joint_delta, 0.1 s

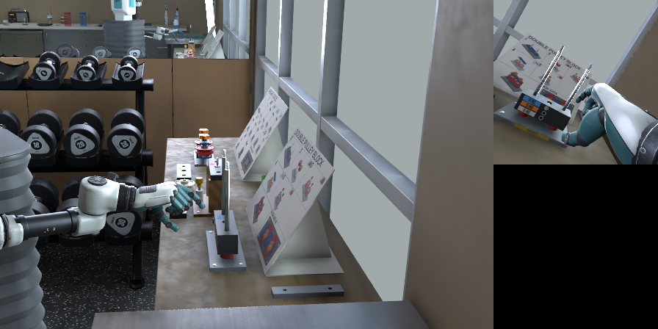R joints -19 8 103 -73 -30 91, 433 -314 126, 63 -26 -73, 61 -42 67, 46, tips 15 5 124, 15 89 125, 6 43 74, -10 40 66, -22 39 59. Torso joints 447. Base. Camera -264 -1412 661, 60 75 -30, 79 -62 2

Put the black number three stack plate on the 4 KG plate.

R501502498501500503501t500500500i500500500m500500500r500500500l500500500 B489490539
